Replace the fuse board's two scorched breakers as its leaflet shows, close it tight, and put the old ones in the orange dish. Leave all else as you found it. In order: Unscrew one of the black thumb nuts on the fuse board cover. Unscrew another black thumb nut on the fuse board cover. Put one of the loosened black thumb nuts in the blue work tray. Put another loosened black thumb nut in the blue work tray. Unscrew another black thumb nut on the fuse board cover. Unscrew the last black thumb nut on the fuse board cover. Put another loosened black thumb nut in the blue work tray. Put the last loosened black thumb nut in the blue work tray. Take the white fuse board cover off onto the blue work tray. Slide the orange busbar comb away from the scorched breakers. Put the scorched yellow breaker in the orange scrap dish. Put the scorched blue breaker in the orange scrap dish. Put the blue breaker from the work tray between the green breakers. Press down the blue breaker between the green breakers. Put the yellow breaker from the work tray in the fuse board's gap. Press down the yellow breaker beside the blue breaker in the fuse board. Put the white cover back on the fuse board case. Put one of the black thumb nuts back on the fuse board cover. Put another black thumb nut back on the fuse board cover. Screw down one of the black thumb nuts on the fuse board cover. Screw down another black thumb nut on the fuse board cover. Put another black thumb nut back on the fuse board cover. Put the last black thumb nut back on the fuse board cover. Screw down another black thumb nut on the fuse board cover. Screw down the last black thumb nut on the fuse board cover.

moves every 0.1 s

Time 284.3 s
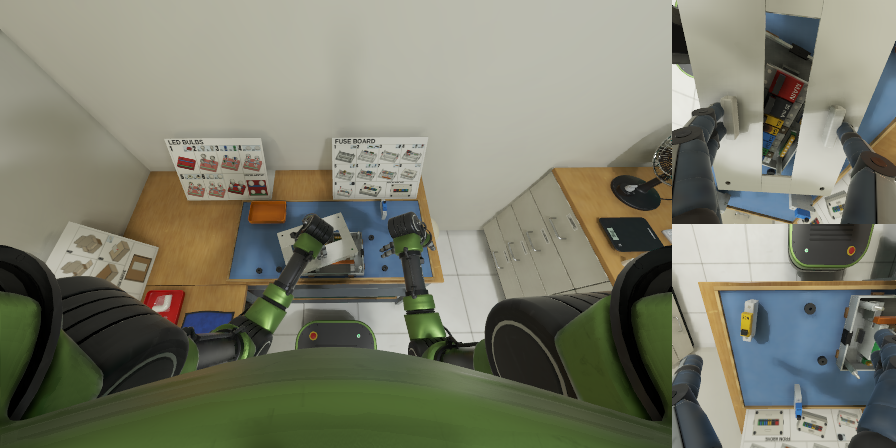C563 R572710332500600500401500489126t500406633i512594634m488595633e561653243 L483715345501600499458501591121t500568646i512430647m488430647e453653251 E500563

Rt500498499i500501499m500500499 L432501509500450501500
Rt500498498i500502499 L432500509500450501500
Rm500503498 L432500509500450501500
R498500499 L432501509500451501500
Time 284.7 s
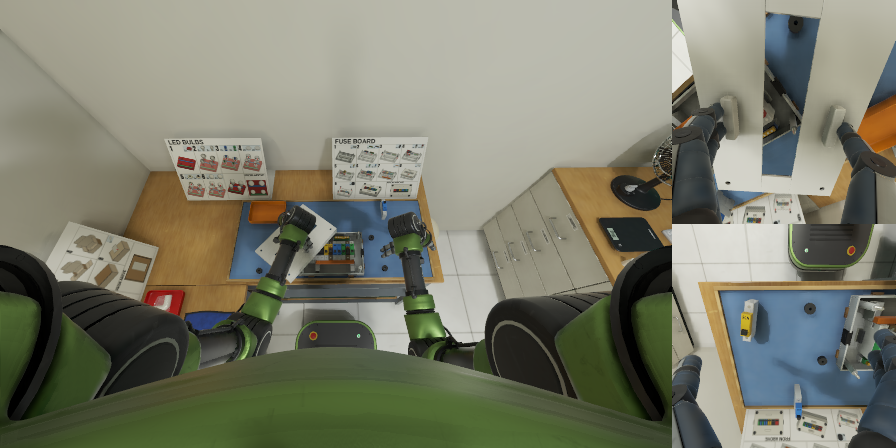C563 R572710332500600500401500489126t500406632i512595633m488594634e561653243 L462716348501600500418501557121t500568646i512430647m488430647e453652255 E500563

R489501499t500498499 L432500509500451501500
R478503498 L432500509500451501500
R468504498 L432500509500450501500
R463505498 L434501509499450501500
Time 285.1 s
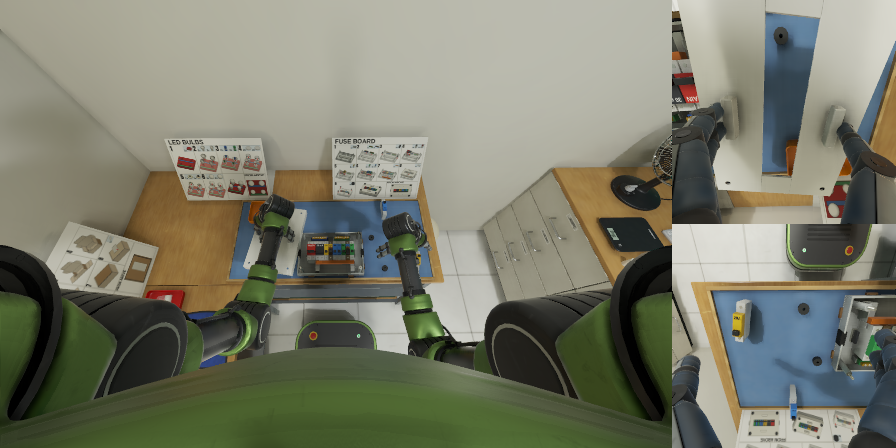C563 R567711331500600500401500489126t500404631i512595633m488595633e562653244 L441717351502600500400502507121t500568646i512430647m488430647e452651263 E500563

R461505498 L441503508499450501500
R460505498 L450505506499451501500
R460505498 L463508504499451501500
R461505498 L475511502499451501500
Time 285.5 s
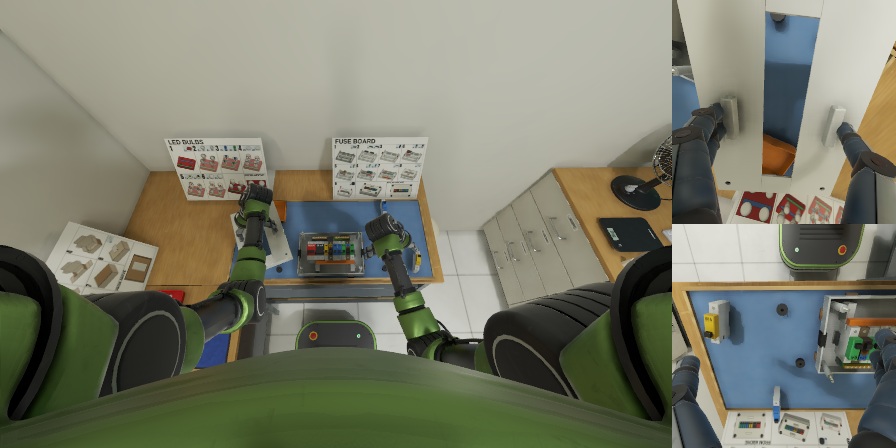C563 R555712331501600500401501489126t500404631i512595633m488595633e562653246 L424719353502600500411501455121t500568646i512430647m488430647e448648275 E500563

R461505498 L486513501499451501500
R461505498 L494515500499451501500
R460505498 L500517499499451501500
R460505498 L505519499499451500500
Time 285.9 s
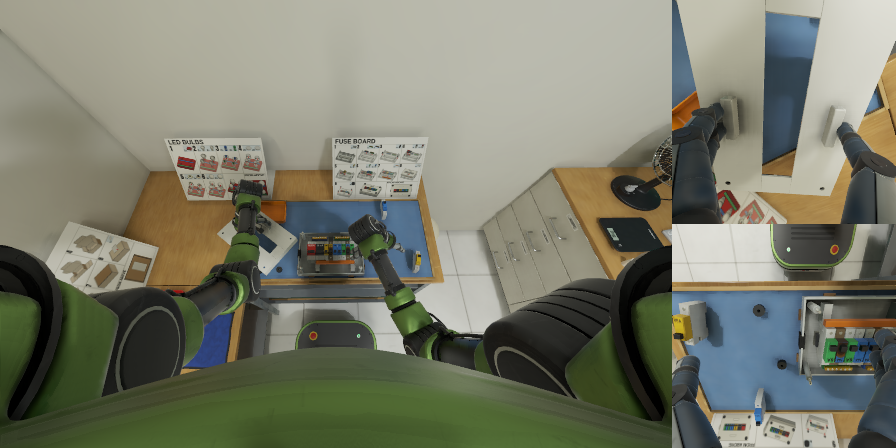C563 R542714330501600500401501489126t500404631i512595633m488595633e561653250 L421724353501600500446501416121t500568646i512430647m488430647e444644286 E500563

R460505498 L511522498500452500500
R461505498 L516524498500455500500
R461505498 L517527498500465500500
R461505498 L514527499500477500500
